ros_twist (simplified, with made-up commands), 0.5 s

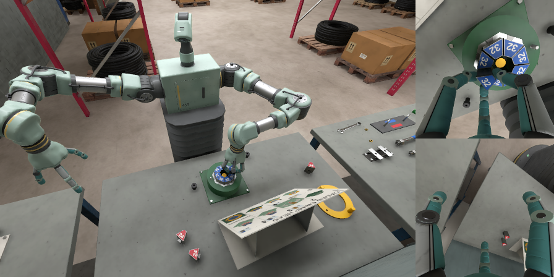R 384 -522 1153, 0 0 -100, 0 100 0, 142, tips 0 -82 147, 71 41 147, -71 41 147. L 413 98 952, 0 -2 -100, 1 -100 2, 26, tips 0 24 148, 14 -13 147, -17 -11 146. Base. Camera 860 -167 1702, -65 20 -73, 30 95 0

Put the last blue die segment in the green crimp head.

right_twist: {linear: {x: 0.001, y: 0.001, z: 0.000}, angular: {x: 0.00, y: 0.00, z: 0.00}}
right_gripper: {position: 0.142}
right_thumb: {thumb_x: 0.000, thumb_y: 0.000, thumb_z: 0.000}
right_index: {index_x: 0.000, index_y: 0.000, index_z: 0.000}
right_middle: {middle_x: 0.000, middle_y: 0.000, middle_z: 0.000}
left_twist: {linear: {x: 0.001, y: 0.001, z: 0.015}, angular: {x: 0.00, y: 0.00, z: 0.00}}
left_gripper: {position: 0.012}
left_thumb: {thumb_x: 0.000, thumb_y: -0.014, thumb_z: -0.011}
left_index: {index_x: 0.005, index_y: 0.010, index_z: 0.001}
left_middle: {middle_x: 0.006, middle_y: 0.007, middle_z: 0.000}
cmd_vel: {linear: {x: 0.000, y: 0.000}, angular: {z: 0.000}}
